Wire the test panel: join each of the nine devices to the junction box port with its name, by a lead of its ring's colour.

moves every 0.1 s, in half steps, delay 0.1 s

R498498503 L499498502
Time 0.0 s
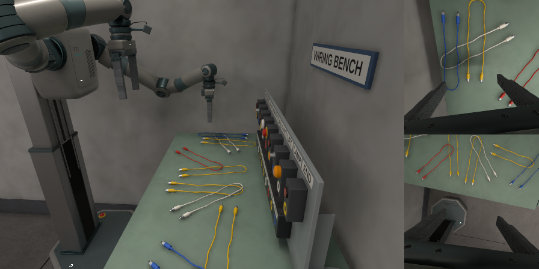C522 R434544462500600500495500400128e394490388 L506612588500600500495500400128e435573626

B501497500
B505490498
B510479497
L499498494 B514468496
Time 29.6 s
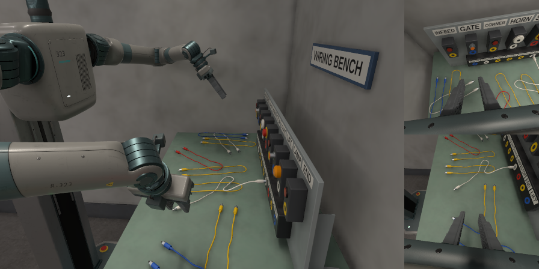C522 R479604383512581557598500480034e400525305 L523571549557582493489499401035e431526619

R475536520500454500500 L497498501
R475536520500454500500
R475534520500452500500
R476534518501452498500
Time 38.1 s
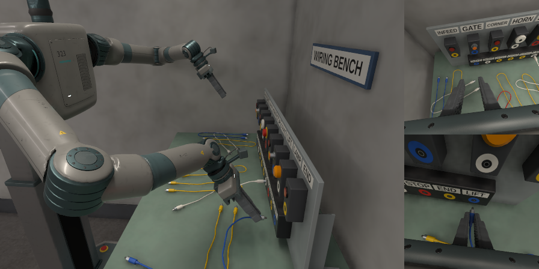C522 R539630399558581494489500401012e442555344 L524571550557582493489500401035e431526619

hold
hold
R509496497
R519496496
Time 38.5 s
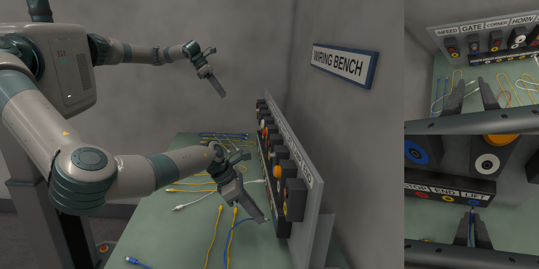C522 R540631399558581494489500401012e442556344 L524571550557582493489500401035e431526620

R525494495
R523496494
R522498495
R525498495
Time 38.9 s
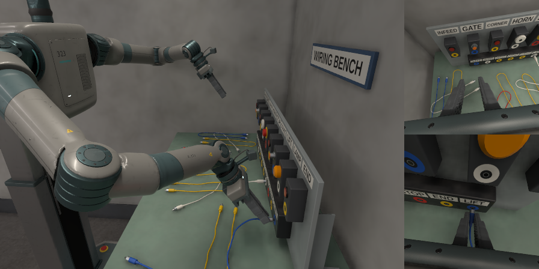C522 R544631399558581494489500401012e444555346 L524571550557582493489500401035e431526619

R530498494
R535498494
R530498494 L502500497
hold
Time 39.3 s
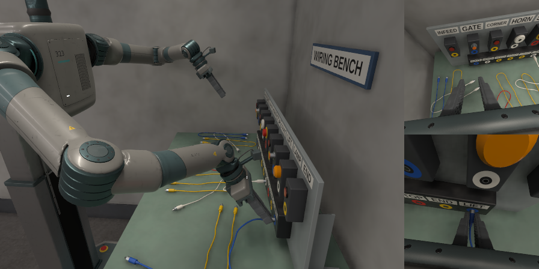C522 R545631399556583494489500401012e446554348 L523570550557582493489500401035e432526619

hold
hold
R509498497
R497498498
R494496498
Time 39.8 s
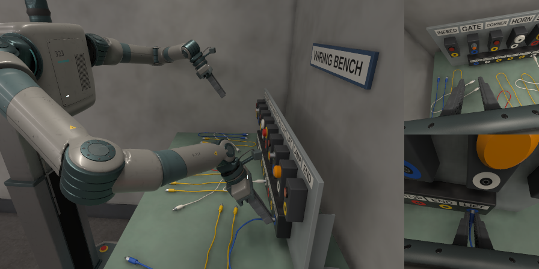C522 R545631399556582494489500401012e445555348 L523571550557582493489500401035e432526619

Re499496494
R496496499499500497500
hold
hold
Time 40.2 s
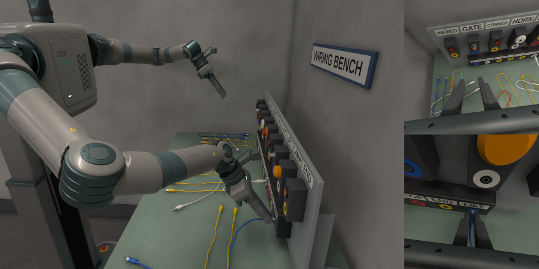C522 R545631399558581493489500401012e445554347 L524571550557582493489500401035e431526619

hold
R496496499500500500522
hold
hold
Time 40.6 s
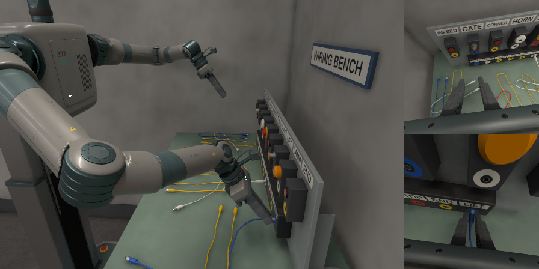C522 R545630399558581493489500401034e445554347 L524571550557582493489500401035e431526619

hold
R490490501
R474470507500496500500
R464458512500486500500
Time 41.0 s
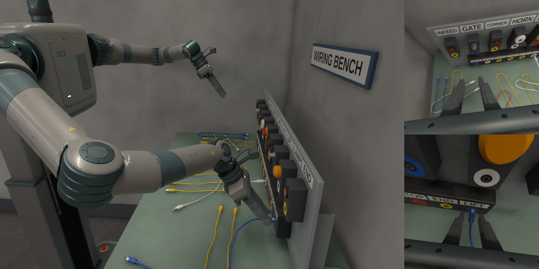C522 R544629399558581493489500401034e444554346 L524571550557582493489500401035e431526619

R462460518501472498500
R467470521501462498500
R470478528502456501500
R471482529502454501500
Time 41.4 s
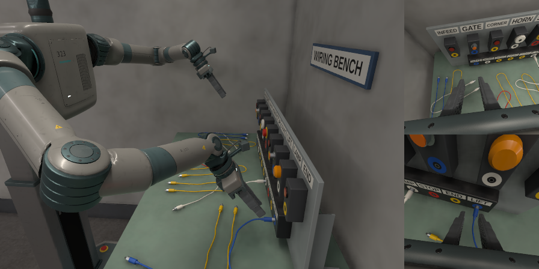C522 R538623403559581505509500400034e441550339 L523571550557582493489500401035e431526619

R472484532500454500500
R473488535500452500500
R472492536500452500500e501466484
R473496537502454501500
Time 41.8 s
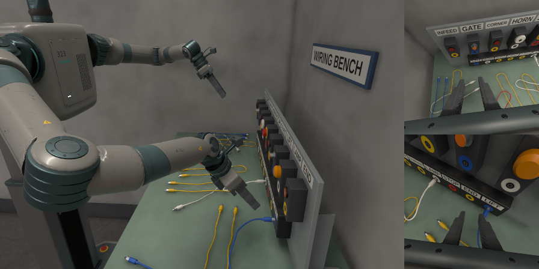C522 R533621409555581521536499407034e439545335 L524571550557582493489500401035e431526619

R475498539502454501500
R475504539502454501500
R476506537500452500500
R476510537500452500500
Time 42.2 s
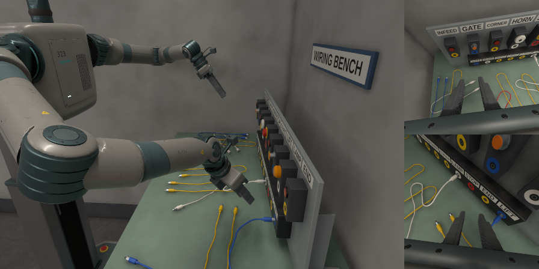C522 R529622416547581535560500420034e441541334 L524571550557582493489500401035e431526619

R478510538500454500500
R479514536500454500500
R482516536500454500500
R484520532500452500500
